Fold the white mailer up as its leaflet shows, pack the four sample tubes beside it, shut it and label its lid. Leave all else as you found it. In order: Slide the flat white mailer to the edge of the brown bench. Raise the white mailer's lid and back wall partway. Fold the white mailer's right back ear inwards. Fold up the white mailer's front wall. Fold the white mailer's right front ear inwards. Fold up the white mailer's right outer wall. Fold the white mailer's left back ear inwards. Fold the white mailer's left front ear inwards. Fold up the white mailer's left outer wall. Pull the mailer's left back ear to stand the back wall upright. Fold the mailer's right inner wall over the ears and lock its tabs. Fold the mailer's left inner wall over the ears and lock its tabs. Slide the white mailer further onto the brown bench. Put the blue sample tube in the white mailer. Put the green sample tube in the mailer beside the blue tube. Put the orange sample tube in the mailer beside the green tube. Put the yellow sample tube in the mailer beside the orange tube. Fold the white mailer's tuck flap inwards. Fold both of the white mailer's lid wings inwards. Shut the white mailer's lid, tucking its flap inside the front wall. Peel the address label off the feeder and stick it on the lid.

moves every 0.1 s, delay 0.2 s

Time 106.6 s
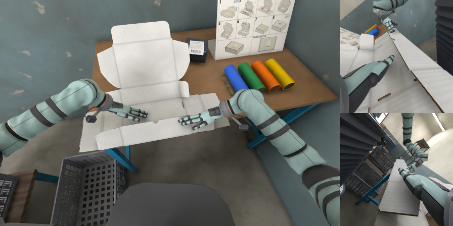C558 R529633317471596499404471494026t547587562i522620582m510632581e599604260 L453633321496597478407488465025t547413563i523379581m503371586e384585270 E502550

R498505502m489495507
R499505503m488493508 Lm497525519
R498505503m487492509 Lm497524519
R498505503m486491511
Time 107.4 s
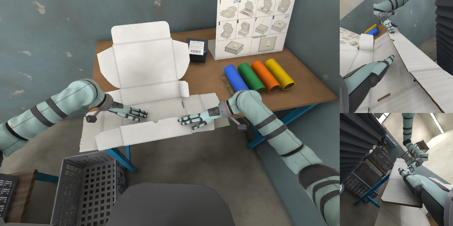C558 R529635318469595499405469493027t547587562i522620581m511634578e598605261 L453633321496597478407488465025t547413563i523379581m503371585e384585271 E502550

R509487455498508509500m487487511
R512499449499508511500m493491508
R515514451500508512500m497493505e501511428
R516523459500508511500m503502499e492510433
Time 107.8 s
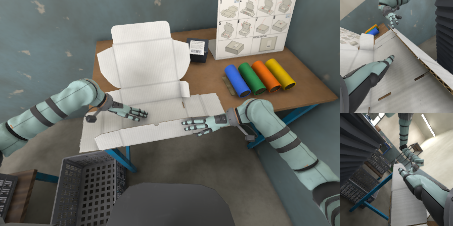C558 R531630303459591501409459501021t547587562i522620581m494622591e606607239 L453633320497597478407489465025t547413563i523379581m505371585e385585270 E502550

R511517476499505507500m510507495
R503506491m510509493
Rm507507494
Rm504504496
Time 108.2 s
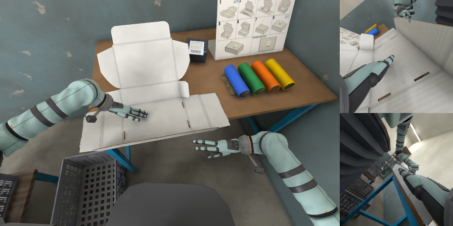C558 R536637290447585505416447508022t547587562i522620581m498624591e604610221 L453633321496597478407488465025t547413563i523379581m504371585e384585271 E502550

R503499502500499499500 Lm496525519
R518497512500494494500
R535494522500489489500
R543493527500487487500 Lm496525519
